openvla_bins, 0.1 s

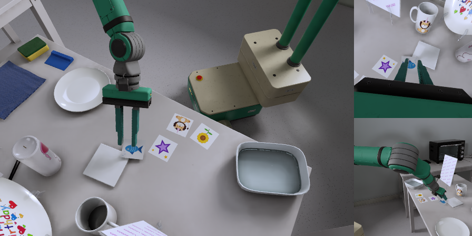R -150 69 732, -7 93 36, -99 -10 5, 30. Camera 718, 0 -50 -87

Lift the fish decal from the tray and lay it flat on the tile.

130 130 136 128 128 128 61
